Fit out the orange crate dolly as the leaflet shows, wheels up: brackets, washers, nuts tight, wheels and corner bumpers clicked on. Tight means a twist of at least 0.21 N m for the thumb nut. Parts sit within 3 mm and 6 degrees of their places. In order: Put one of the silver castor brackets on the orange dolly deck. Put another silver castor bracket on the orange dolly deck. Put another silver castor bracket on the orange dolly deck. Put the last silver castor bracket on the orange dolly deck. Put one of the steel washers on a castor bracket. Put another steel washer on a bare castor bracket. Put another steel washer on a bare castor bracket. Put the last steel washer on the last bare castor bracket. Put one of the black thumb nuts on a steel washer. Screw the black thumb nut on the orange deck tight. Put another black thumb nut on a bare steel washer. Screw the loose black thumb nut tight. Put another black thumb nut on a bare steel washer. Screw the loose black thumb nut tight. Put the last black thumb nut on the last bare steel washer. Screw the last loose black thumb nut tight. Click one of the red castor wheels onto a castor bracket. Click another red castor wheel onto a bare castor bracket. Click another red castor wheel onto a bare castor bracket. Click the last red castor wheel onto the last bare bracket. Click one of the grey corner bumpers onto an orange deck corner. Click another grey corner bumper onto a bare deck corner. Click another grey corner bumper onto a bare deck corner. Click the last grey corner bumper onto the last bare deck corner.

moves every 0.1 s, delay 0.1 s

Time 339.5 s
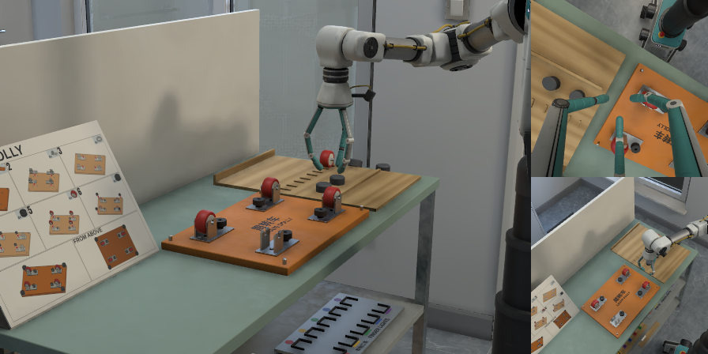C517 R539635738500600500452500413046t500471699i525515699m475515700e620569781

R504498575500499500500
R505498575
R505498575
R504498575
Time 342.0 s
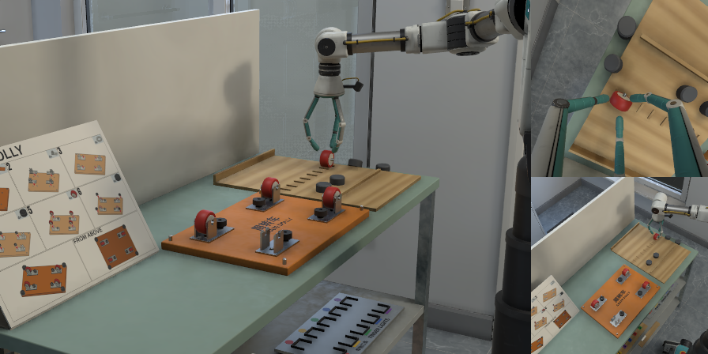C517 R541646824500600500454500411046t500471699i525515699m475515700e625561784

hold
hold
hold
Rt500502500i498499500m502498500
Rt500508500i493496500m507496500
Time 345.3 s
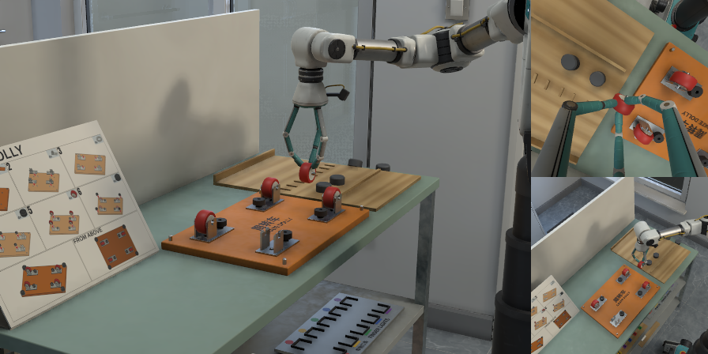C517 R525637748500600500454500411018t500489697i516508699m484508699e613571778

R483493425
R483492425i476496491
R484492424e459511472
R484492424500500501500t500502500e457500474
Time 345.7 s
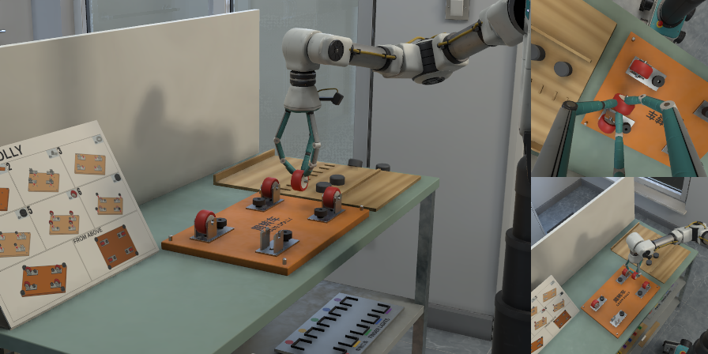C517 R520636724500600500454500411019t500489697i516509699m484508699e600577769

R484492424m524496491e456495473
R484492425e454488472
R484493425t500501499e455491467
R484493425t500501500i477496492m524497492e454487464
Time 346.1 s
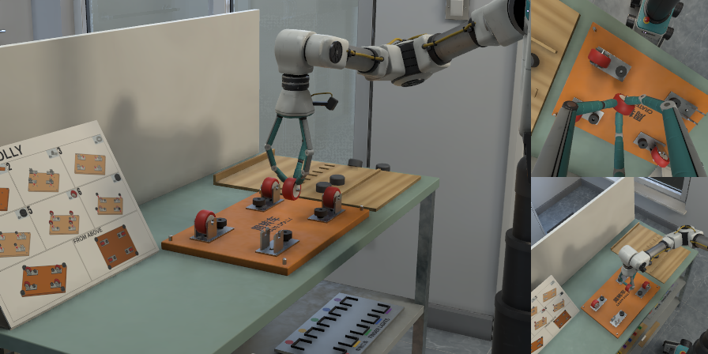C517 R515634700500600501454500411019t500488697i516509699m484508699e585577760

R484493425t500500501e455486461
R483492425t500501500i476496491m525497491e457488456
R484492425i476496492e461494451
R484493427t500499500i479497493m521497493e465497448
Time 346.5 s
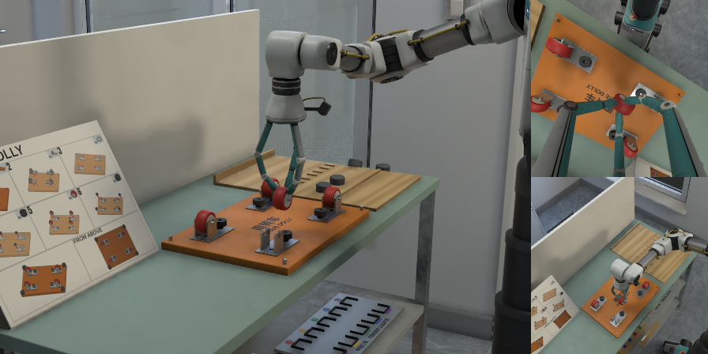C517 R509632676500600501454500411019t500488697i516509699m484508699e570573747

R486495432i480497493m520497493e470498449
R489501447t500501500i477496492m523496492
R493508464t500502499i474494490m526495490
R497509481i474495491
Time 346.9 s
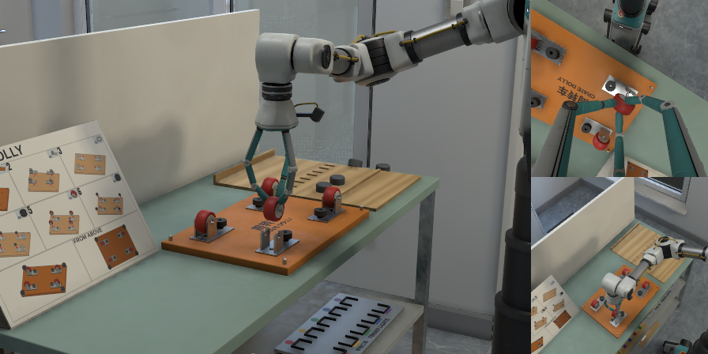C517 R505631656500600501454501411019t500488697i516509699m484508699e560572730

Rt500501500i476496491m524496491
Ri475496491m525496491
hold
hold
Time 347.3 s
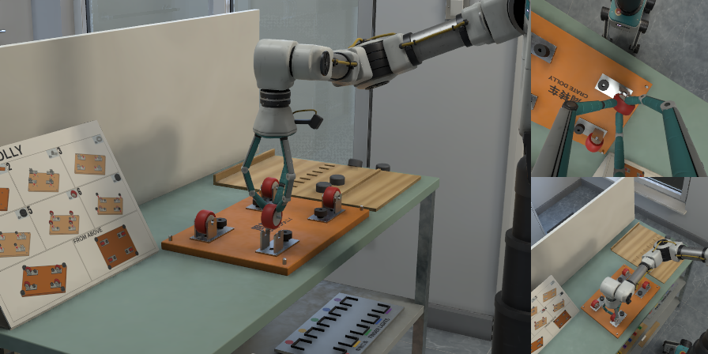C517 R505633653500600500454500411019t500488697i516509699m484508699e559573726

hold
Ri476496492m524496492
Rt500500501
Ri477496492m523497492
Rt500499500i478497492m522497492
Rt500498500i482498494m518498494
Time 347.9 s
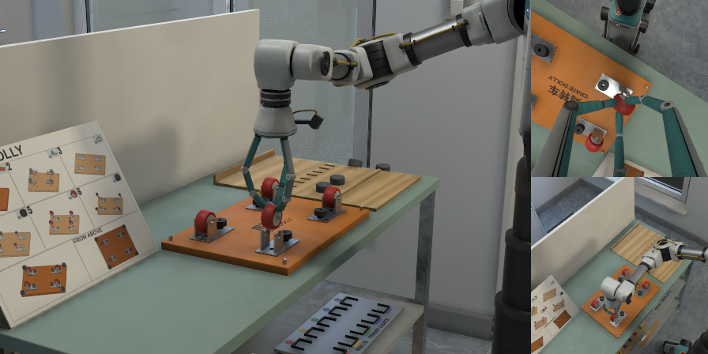C517 R505633653499600500454500411019t500488698i516509699m484508699e559573726

Rt500497500i486499496m514499496
R501500499t500500499i482496494m518497494
R501506500t500504499i477494492m523494492
R501513500500500499500t500509496i482490493m518490493
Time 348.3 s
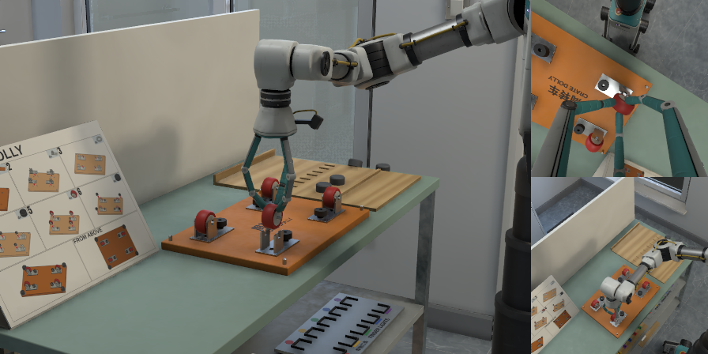C517 R505634653499600500454500411021t500486697i516509699m484508699e559573726

R501519500t500508497
R501522499i481491493m519492493
R501520499t500505499i481493493m520493493
R501517499i480494493m520494493
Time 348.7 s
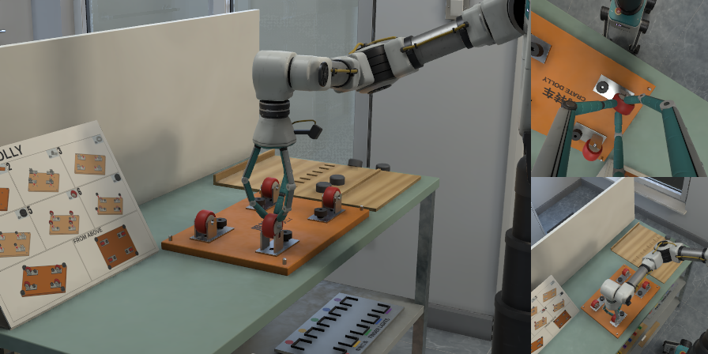C517 R505641654501600500454500411018t500489696i517507698m484506699e560576726

R501511499
Rt500504499i485496495m515495495
Rt500501500i495498499m505498499
Rt500499500i501500500m499500500
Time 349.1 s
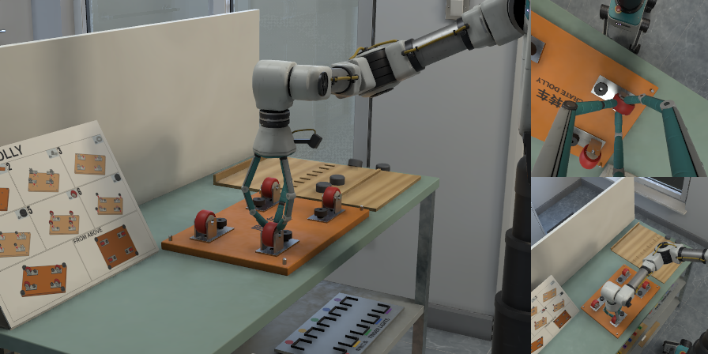C517 R505643654500600500454500411018t500488697i517507698m484507699e561577726

Rt500499500i501501500m499501500
Rt500498500i501501500m499501500
Rt500498500i502501500m499501500
Rt500496500i503502500m497502500
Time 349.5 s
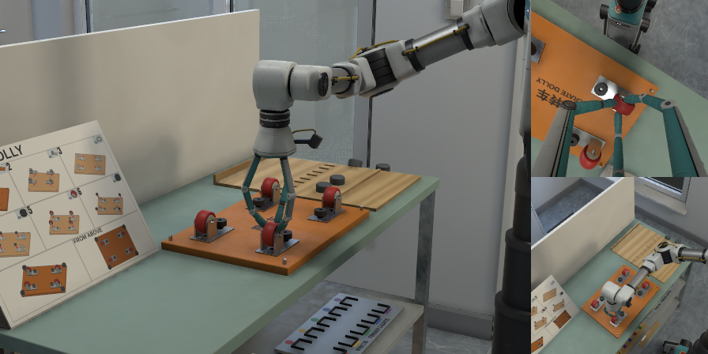C517 R505644654500600500454500411023t500486697i519507699m482507699e561577726

Rt500496500
Rt500496501i501502500m498502500
Rt500495501i500502500m499503500
R500498499t500495501i500502500
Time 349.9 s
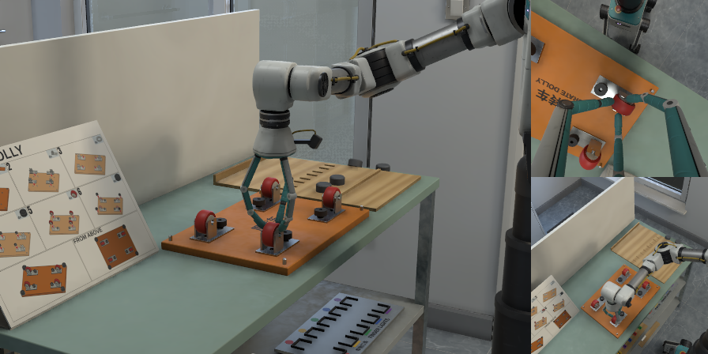C517 R505644654500600500454500411031t500481698i521510699m479510699e561577726

R500493499t500496501
R500487499t500500502i498500501m502500501
R500486497t500506501i493497500m507497500
R499488495t500511500i490495500m510495500
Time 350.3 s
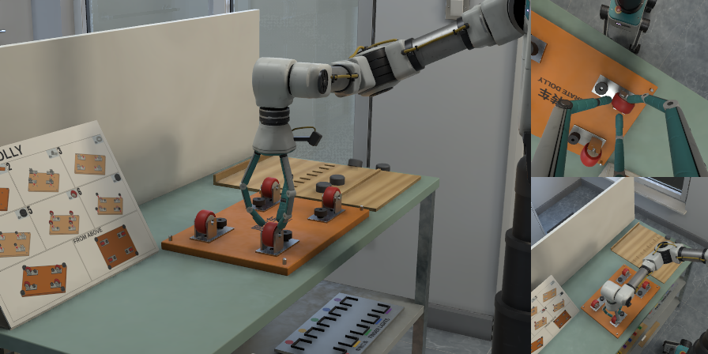C517 R505642654500600500454500411033t500477700i520511699m480511700e561577726

R498492493t500512500i490494500m511494500
R498494492t500503499i497498499m503498499
Rt500507497i490495496m510494496
Rt500502500i498499500m502499500
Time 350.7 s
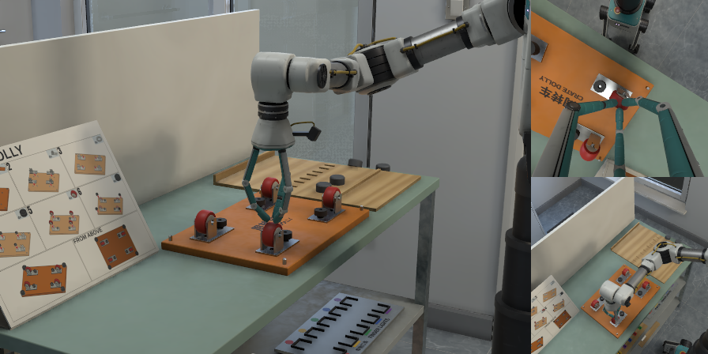C517 R504639652500600500454500411010t500488699i510505698m490506699e560576724

R500498498t500504500i496498499m505497499
Rt500507498i491495497m509495497
Rt500499501i501501501m499500501
Rt500501500i499499500m502499500
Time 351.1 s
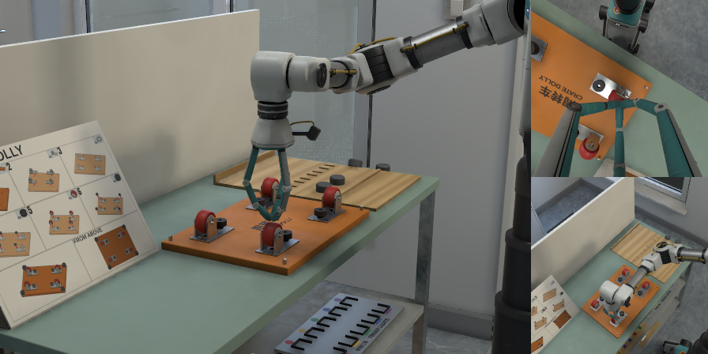C517 R504639651500600500454500411000t500493698i505503698m495503698e559575724

Rt500498502i502501502m497502502
Rt500499501
R501500499m498501501
R501504499
R500509500
R500513500
R501516499
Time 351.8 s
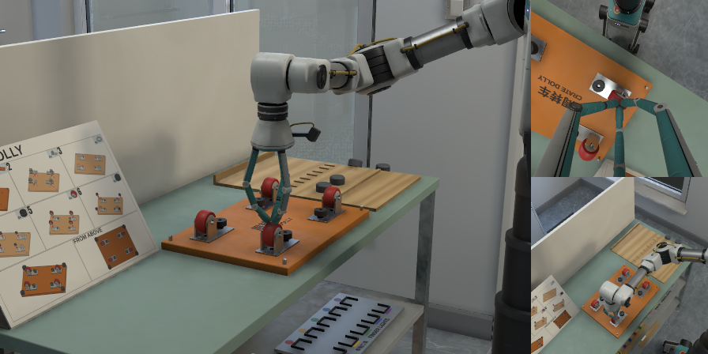C517 R504640651500600500454500411004t500491700i508504699m493504699e559576724

R501521500
R501525500i499502501
R501526501m499502501
R501524501t500501500i499502501m500501501
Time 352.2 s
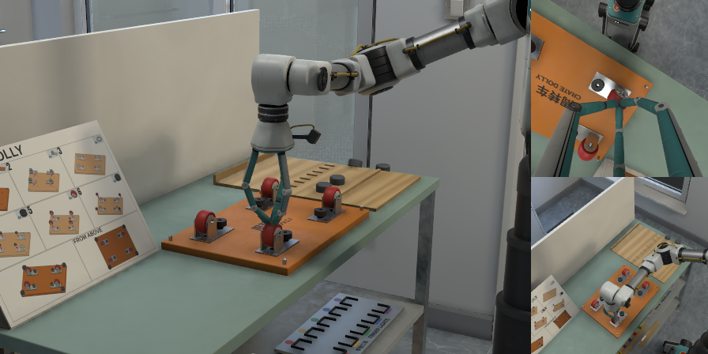C517 R503640651499600500454499411004t500491699i508503698m493503698e559576723

R501516501i500502501m499501501
R501506500t500496501i502503502m496503502
R502499500t500489501i508506502m490506502
R502494500t500482501i514509502m484509502
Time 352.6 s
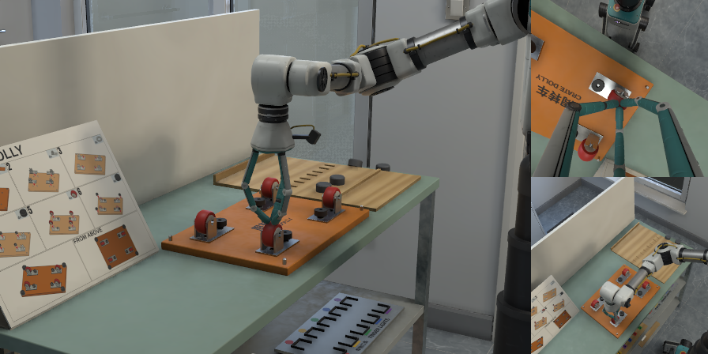C517 R503641651500600500454500411004t500492698i508504697m493504697e559576723

R502493499i517511503m482510503
Rt500495500i511507502m491505501
R502495499500500501500i502501500m499501500
Ri498499500m502499500
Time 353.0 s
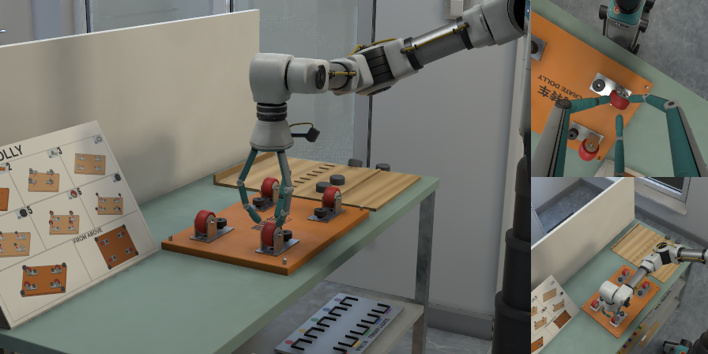C517 R503639651500600500454500411041t500474699i524514700m476514700e559576723

R502500502
R503501503i499499500
R504503504
R504504505
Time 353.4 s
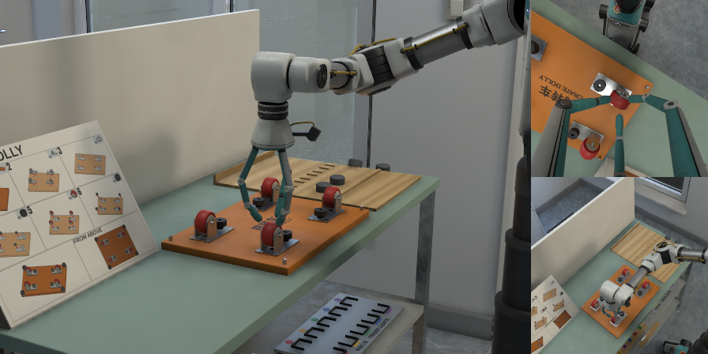C517 R504639652500600500454500411038t500475699i522513700m478513700e560576724

R503508503
R502511502
R502510500
hold
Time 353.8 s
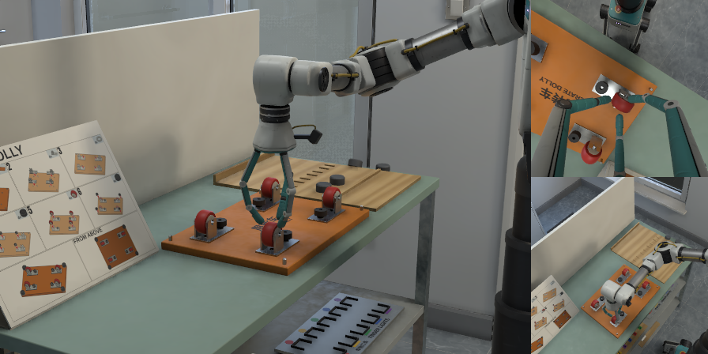C517 R504642654500600500454500411038t500475699i522513700m478513700e561577726

hold
hold
Rt500503500i497498500m503498500
Rt500505500i495497500m505497500
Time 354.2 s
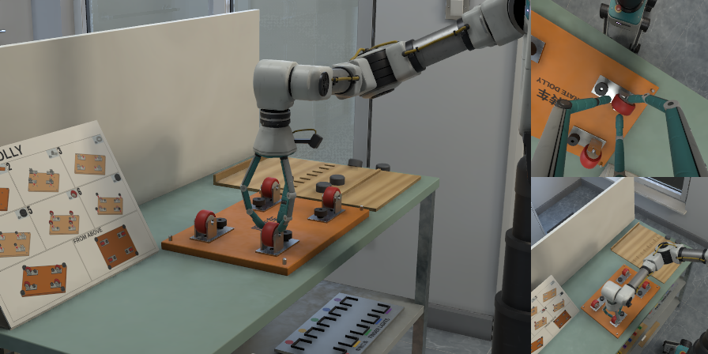C517 R505643654500600500454500411037t500475699i522513700m478513700e561578726

Rt500505500i495497500m505497500
Rt500505500i496498500m504498500
Rt500503499i494497498m506497498
Rt500507497i488493495m512493495
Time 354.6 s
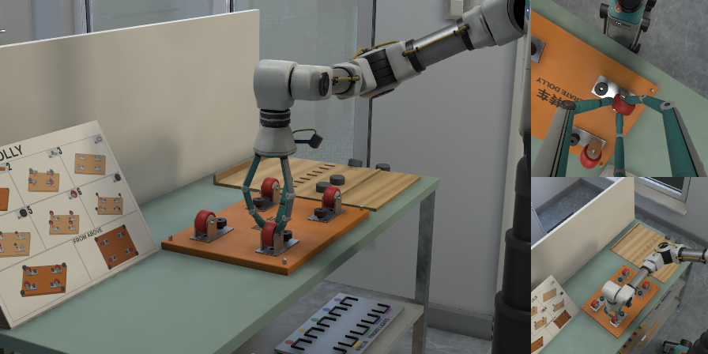C517 R505643654500600500454500411026t500482699i518510700m482510700e561578726

Rt500511495i481490492m519490492
Rt500510497i481490493m519490493
Rm519491493
R501497500t500505499i481491493
R501496499
R501495499
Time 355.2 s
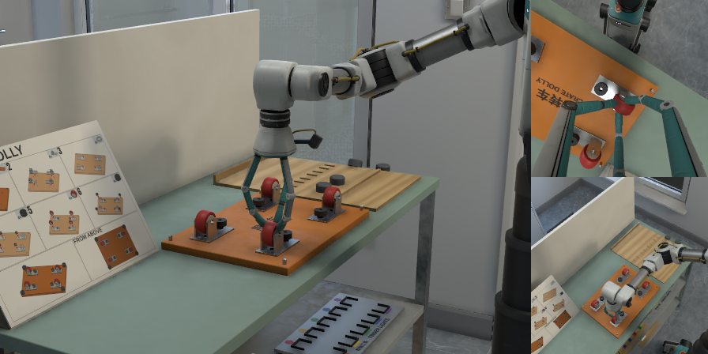C517 R505643654500600500454500411019t500488697i516508699m484508699e561578726

Ri481492493
Rm520492493
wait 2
R501499499
hold
Ri480492493
hold
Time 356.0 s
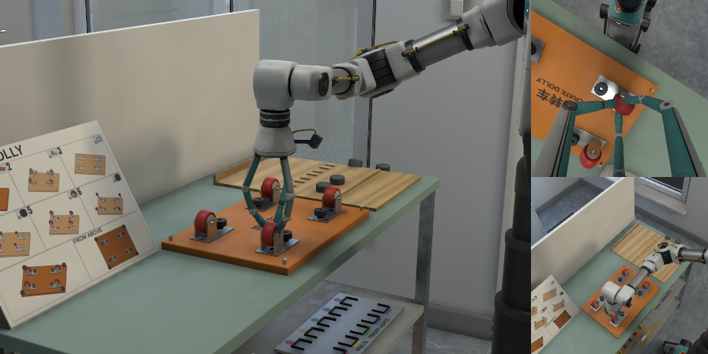C517 R505643654500600500454500411019t500489697i516508699m484508699e561578726

Ri480493493
Rm521493493
Rm521493492
hold
Rt500503499i486495495m515495495
Rt500501500i496499499m504498499
Rt500499500i501500500m499500500
Rt500498500i501501500m499501500
Rt500498500i501501500m499501500
Rt500497500i502501500m499501500
Rt500492501i505503500m495503500
Rt500490502i504503500m495504500
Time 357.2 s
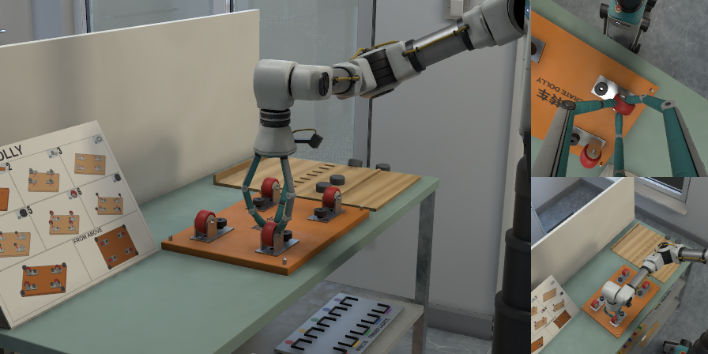C517 R505643654500600500454500411025t500486697i519509699m481509700e561578726

Rt500491502i503503500m497503500
hold
R501496499t500497501
R501484500
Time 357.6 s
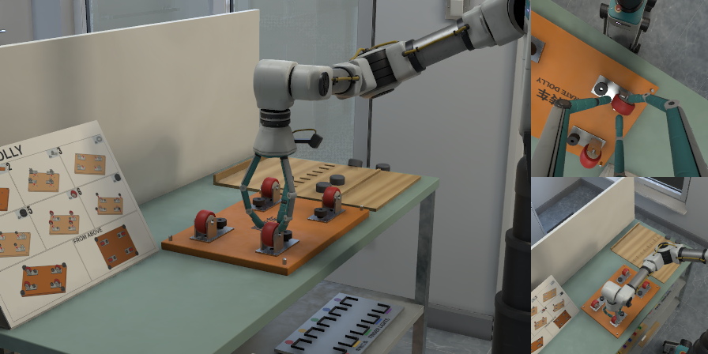C517 R505643654500600500454500411039t500475699i523513699m477513700e561578726

R503473506499501500500t500496500i503502500m497502500
R508470523498504501500t500493500i506504500m494504500
R516475542498507501500i505503500
R522485559497509502500
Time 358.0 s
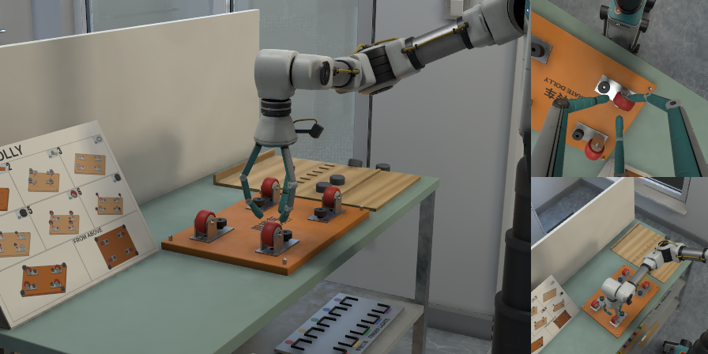C517 R505637656499600499453499412048t500470699i526515699m474515700e562576729

R525492568496510502500
R527497573496511502500
R527498574496512501500
R528499573496512501500
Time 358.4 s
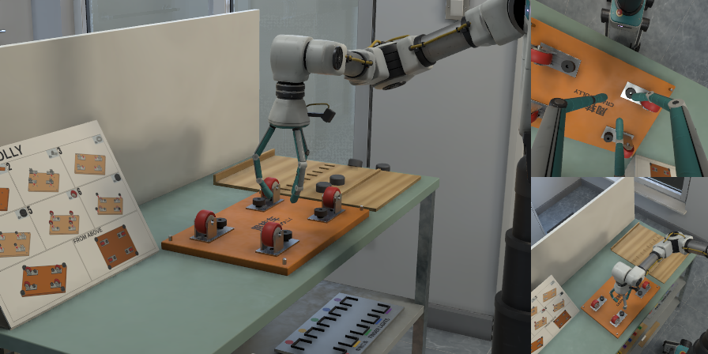C517 R512634676497600495444494418054t500467699i529517699m471517700e574576748

R528498573495512501500
R528499573495512501500e564485552
R528499574495512501500
R527499574496511501500
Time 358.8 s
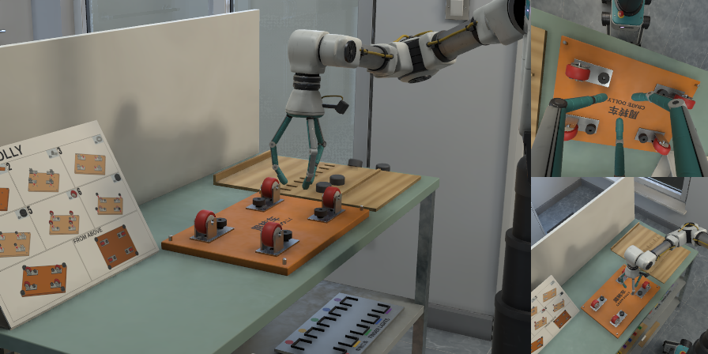C517 R520634700494599490433489426054t500467699i529517699m471517700e592575766

R527498573496511501500
R527498573495511500500
R527498573495512500500
R527499574495512500500
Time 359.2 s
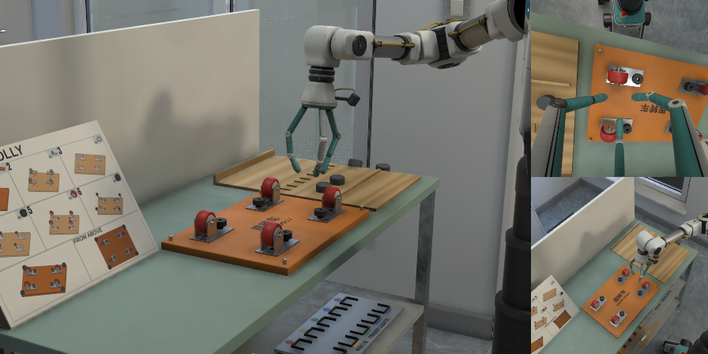C517 R527634724492599485425484436054t500467699i529517699m471517700e613568779

R527499574495512500500
R527499574495512500500
R528498574495511500500
R527498574495511500500
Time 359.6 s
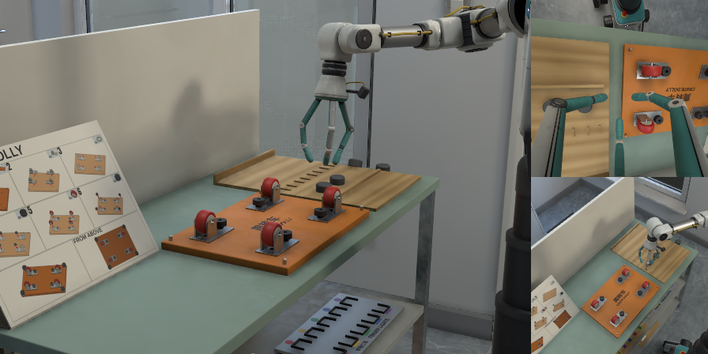C517 R535634747490598480417481448054t500467699i529517699m471517700e631558786

R527498574495511500500
R527498574495512500500
R528498574495512500500
R527498573495512500500
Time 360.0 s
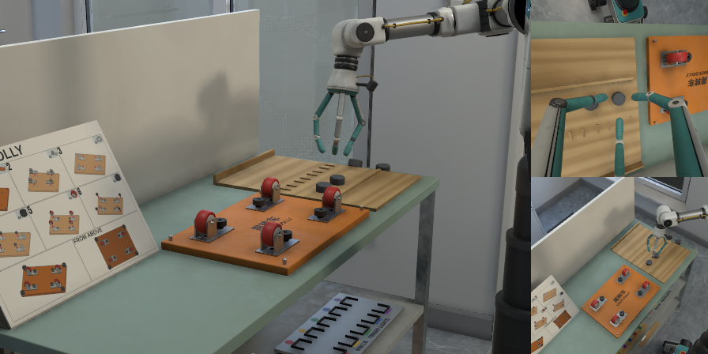C517 R543634771488596476411478460054t500467699i529517699m471517700e643549788

R528498573494511499500
R527499573494511499500
R527499574494511499500
R528499573494511499500
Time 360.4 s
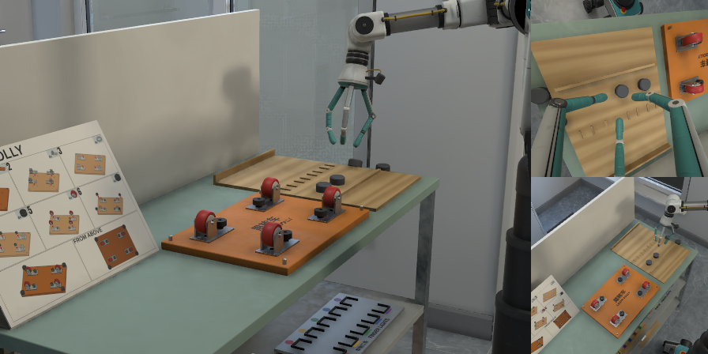C517 R551634795485595471407477473054t500467699i529517699m471517700e648545789

R528502572495511499500
R525508566495510499500e473517499
R522516557496509499500
R517527543497507499500
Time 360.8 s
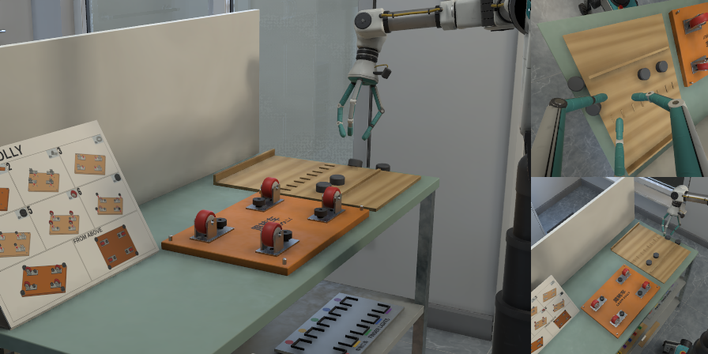C517 R559635819482593467404476486054t500467699i529517699m471517700e645547789

R513535528498505499500
R508536514
R505532505
R503520500
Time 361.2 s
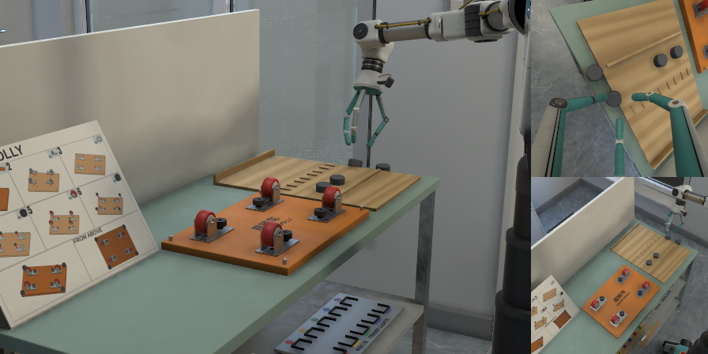C517 R562645831481591464403477493054t500467699i529517699m471517700e635554787

hold
R501502498
hold
hold
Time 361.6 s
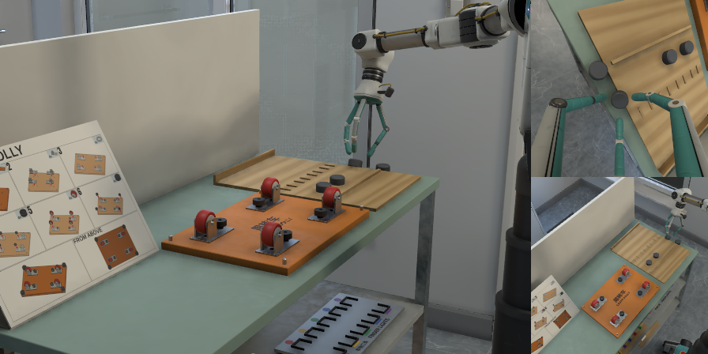C517 R563650832481591464403477493054t500467699i529517699m471517700e633557786

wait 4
R501497497
hold
hold
hold
R500504494
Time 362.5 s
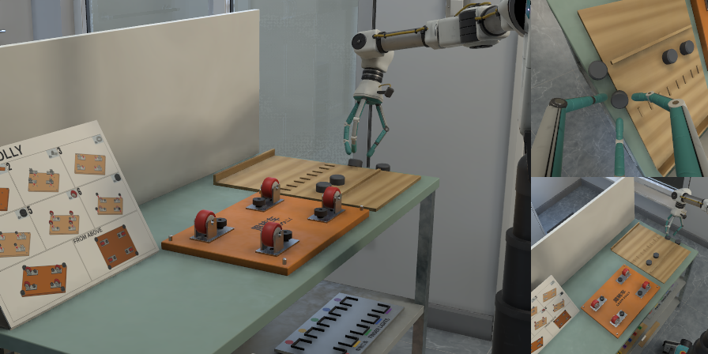C517 R563650832481592465403477493054t500467699i529517699m471517700e633557787

R498510491501500499500
R497515489
R497515490
R499511493
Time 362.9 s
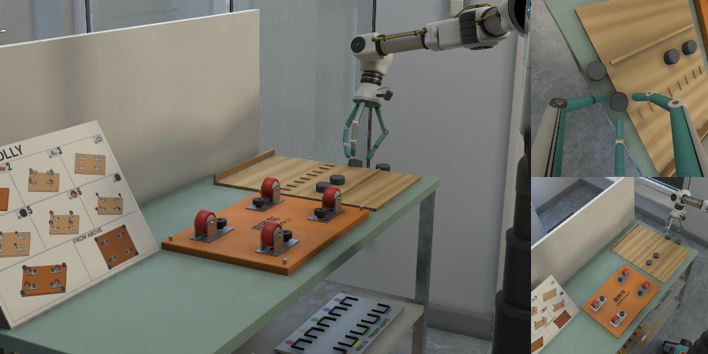C517 R562653830482592465403478493054t500467699i529517699m471517700e633558786

hold
hold
hold
Rt500502500i498499500m503498500
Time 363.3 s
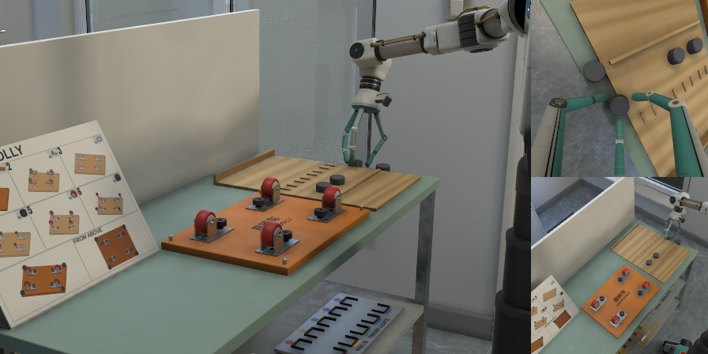C517 R562656829482592465403478493054t500467699i529517699m471517700e632559786

Rt500508500i493496500m508496500
Rt500512500i490494500m511494500
Rt500512500i490494500m511494500
Rt500500499i499499499m502499499
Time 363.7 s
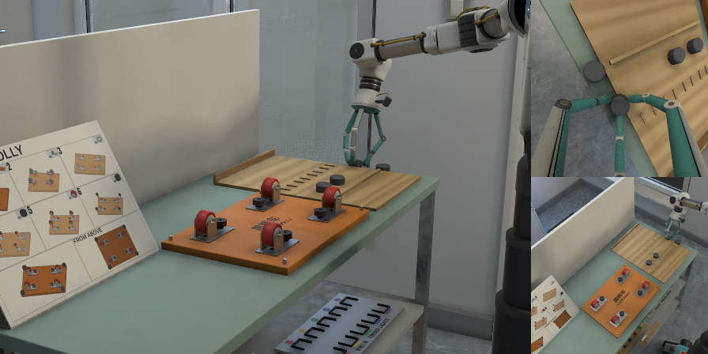C517 R562656829482592465403478493037t500476700i522513700m479513700e632559786

Rt500505498i493496497m508494496
Rt500511496i485492494m515490493
Rt500515496i482490494m518489494
Rt500514496
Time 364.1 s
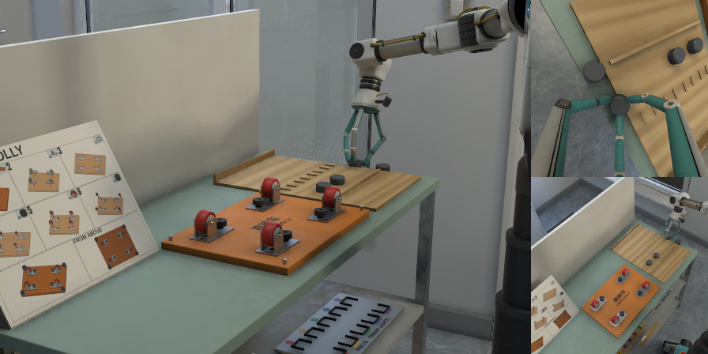C517 R562656829482592465403478493035t500476699i521512699m480512699e632559786

hold
R500496497i483491495m518489494
R496489493501500500500
R490481486502500499500
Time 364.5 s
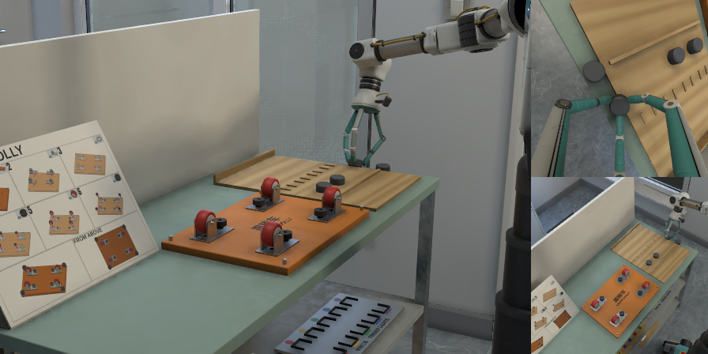C517 R561656829482592465403478493034t500477699i521512699m480512699e632559786

R478480472504500498500
R467483458505500497500
R457488446506500497500
R452490442507500497500e492500500
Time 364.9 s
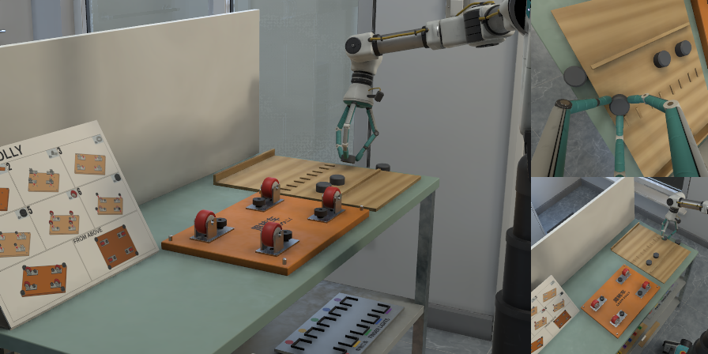C517 R554651820484594469402481492034t500477699i521512699m480512699e636556787

R450491440507500497500
R450491439507500496500
R450491439507500496500
R449492439508500496500
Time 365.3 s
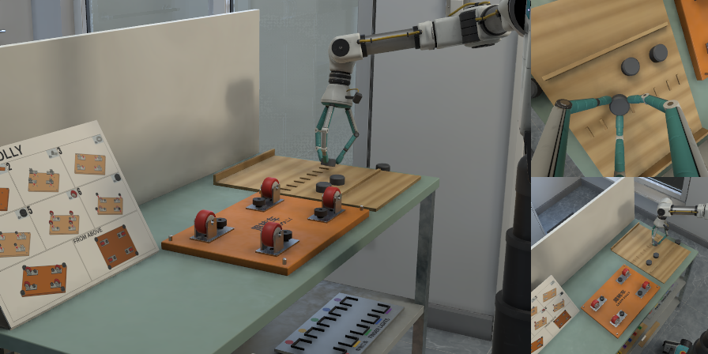C517 R539649802488597477401486491034t500477699i521512699m480512699e633557787

R449492440508500497500
R449492439508500497500
R449491440508500496500
R450492439507500496500e445515480
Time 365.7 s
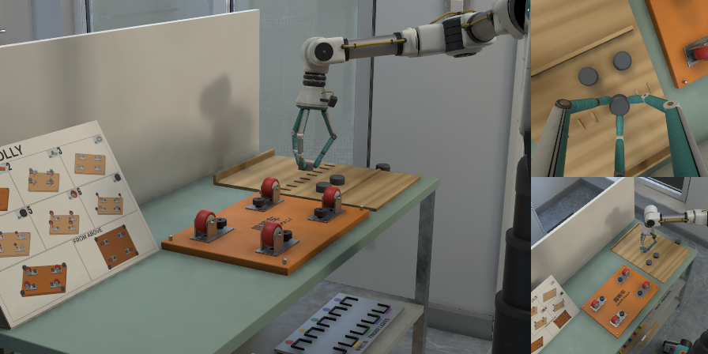C517 R523647783492599485401491489034t500477699i521512699m480512699e622562784

R450492440508500496500e442513476
R450492441508500496500e441511472
R451492442508500496500e440509468
R455494446507500497500
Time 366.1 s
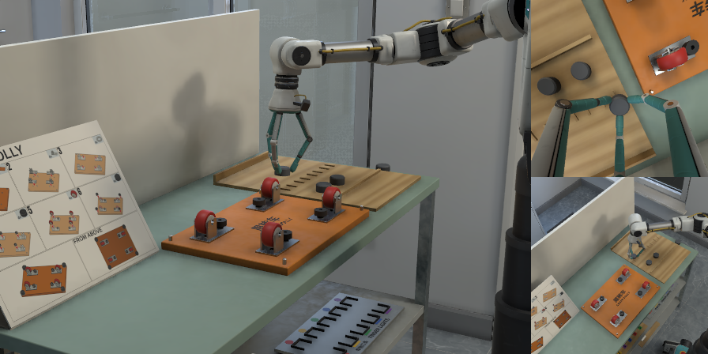C517 R507645765497600494401496489034t500477699i521512699m480512699e604567776

R465501457506500498500
R478508471i483492494m517488493
R489508485
R496505493501500500500
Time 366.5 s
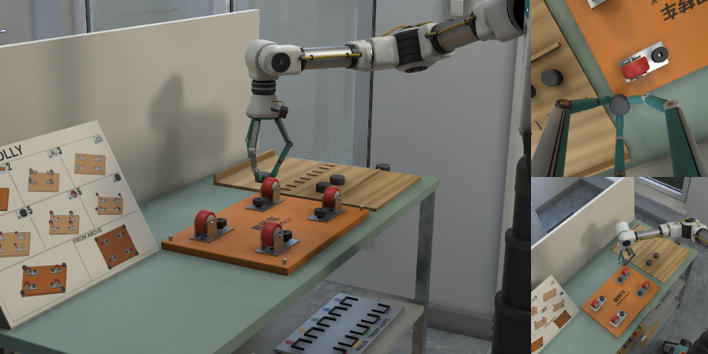C517 R497646752500600500401500489034t500477699i520512699m479512699e589569766

hold
hold
hold
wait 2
Ri484490495m519489494
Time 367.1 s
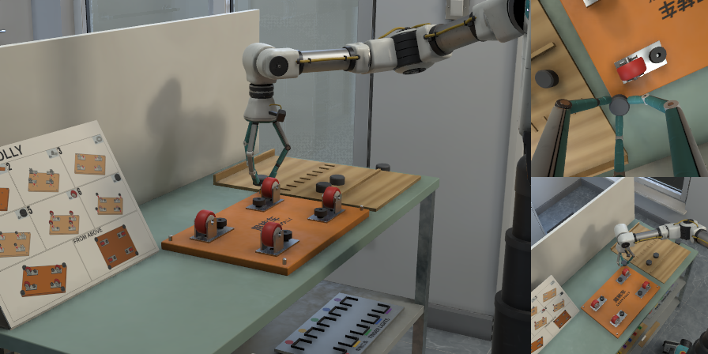C517 R496647751500600500401500489034t500477699i520512698m479512699e587570765

hold
R501499500
hold
hold
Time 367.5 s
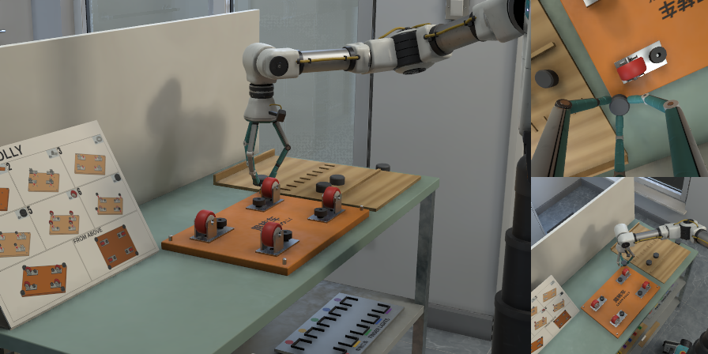C517 R496647752500600500401500489034t500477699i520512699m480512699e587570765

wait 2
R501503499
R500507499
R500510499
R500510499
